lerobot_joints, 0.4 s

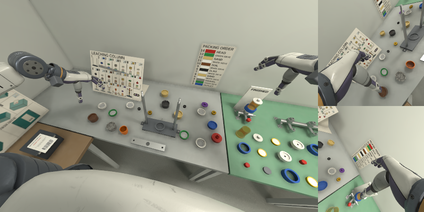R joints 101 74 -86 114 79 -52 12, 570 -294 375, 32 -1 -95, 82 51 27, 96, tips 15 -12 123, 21 106 124, 4 106 125, -13 107 122, -28 104 102. L joints 92 103 -89 120 95 -56 -7, 418 432 262, 0 0 -100, -92 38 0, 96, tips 15 12 123, 21 -106 124, 4 -106 125, -13 -107 122, -28 -104 102. Torso joints 723. Base. Head 15 51. Camera 124 19 649, 61 16 -78, 26 -97 0
{"right_j1.pos": 100.5, "right_j2.pos": 74.1, "right_j3.pos": -85.9, "right_j4.pos": 113.8, "right_j5.pos": 79.0, "right_j6.pos": -51.6, "right_j7.pos": 11.9, "right_grip.pos": 100, "right_thumb_x.pos": 15.0, "right_thumb_y.pos": -12.1, "right_thumb_z.pos": 123.1, "right_index_x.pos": 21.1, "right_index_y.pos": 105.7, "right_index_z.pos": 124.2, "right_middle_x.pos": 3.9, "right_middle_y.pos": 106.4, "right_middle_z.pos": 125.3, "right_ring_x.pos": -12.5, "right_ring_y.pos": 106.7, "right_ring_z.pos": 121.6, "right_little_x.pos": -28.2, "right_little_y.pos": 104.4, "right_little_z.pos": 102.2, "left_j1.pos": 92.2, "left_j2.pos": 102.6, "left_j3.pos": -89.3, "left_j4.pos": 119.8, "left_j5.pos": 94.8, "left_j6.pos": -55.8, "left_j7.pos": -6.5, "left_grip.pos": 100, "left_thumb_x.pos": 15.0, "left_thumb_y.pos": 12.0, "left_thumb_z.pos": 123.1, "left_index_x.pos": 21.1, "left_index_y.pos": -105.7, "left_index_z.pos": 124.2, "left_middle_x.pos": 4.0, "left_middle_y.pos": -106.2, "left_middle_z.pos": 125.3, "left_ring_x.pos": -12.6, "left_ring_y.pos": -106.9, "left_ring_z.pos": 121.5, "left_little_x.pos": -28.1, "left_little_y.pos": -104.4, "left_little_z.pos": 102.2, "t1.pos": 723.4, "forward.pos": 0.0, "left.pos": 0.0, "turn_left.pos": 0.0, "pan.pos": 14.8, "tilt.pos": 51.1}

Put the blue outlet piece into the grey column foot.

{"right_j1.pos": 101.1, "right_j2.pos": 77.2, "right_j3.pos": -85.4, "right_j4.pos": 115.7, "right_j5.pos": 86.3, "right_j6.pos": -63.7, "right_j7.pos": 15.8, "right_grip.pos": 100, "right_thumb_x.pos": 14.9, "right_thumb_y.pos": -12.0, "right_thumb_z.pos": 123.1, "right_index_x.pos": 21.1, "right_index_y.pos": 105.6, "right_index_z.pos": 124.3, "right_middle_x.pos": 3.9, "right_middle_y.pos": 106.3, "right_middle_z.pos": 125.3, "right_ring_x.pos": -12.6, "right_ring_y.pos": 106.7, "right_ring_z.pos": 121.6, "right_little_x.pos": -28.2, "right_little_y.pos": 104.3, "right_little_z.pos": 102.2, "left_j1.pos": 92.2, "left_j2.pos": 102.6, "left_j3.pos": -89.3, "left_j4.pos": 119.8, "left_j5.pos": 94.8, "left_j6.pos": -55.8, "left_j7.pos": -6.5, "left_grip.pos": 100, "left_thumb_x.pos": 15.0, "left_thumb_y.pos": 12.0, "left_thumb_z.pos": 123.1, "left_index_x.pos": 21.1, "left_index_y.pos": -105.7, "left_index_z.pos": 124.2, "left_middle_x.pos": 4.0, "left_middle_y.pos": -106.2, "left_middle_z.pos": 125.3, "left_ring_x.pos": -12.6, "left_ring_y.pos": -106.9, "left_ring_z.pos": 121.5, "left_little_x.pos": -28.2, "left_little_y.pos": -104.4, "left_little_z.pos": 102.2, "t1.pos": 723.4, "forward.pos": 0.0, "left.pos": -0.2, "turn_left.pos": 0.0, "pan.pos": 14.8, "tilt.pos": 51.1}
